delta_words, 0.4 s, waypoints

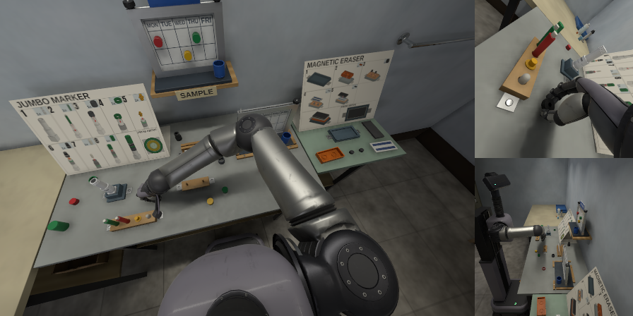R -315 595 177, 0 100 0, -99 0 13, 20, tips 12 23 104, 20 55 105, 5 56 105, -8 34 52. Base. Head -12 59. Camera 1410, 0 86 52, 100 0 0

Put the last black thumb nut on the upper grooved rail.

R up 6 away 1 close 15t500507499i500496499m500497499r500501498 B500500500
